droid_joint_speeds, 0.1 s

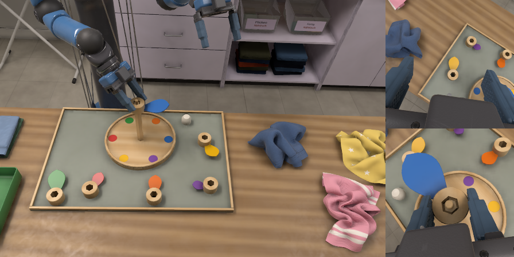R joints -14 5 102 14 -66 -20, 579 -39 206, 57 37 -73, 54 -84 0, 46. L joints 1 19 122 0 -98 0, 613 220 395, 68 0 -73, 0 -100 0, 94. Torso joints 845. Base. Camera 1277 -219 927, -56 31 -76, 43 90 6

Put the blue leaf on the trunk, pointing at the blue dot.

[0.00, -0.05, -0.60, 0.10, 0.63, -0.19, 0.61, 0.00, 0.00, 0.01, 0.00, 0.00, 0.00, 0.00, 0.000, 0.000, 0.000, 0.00]
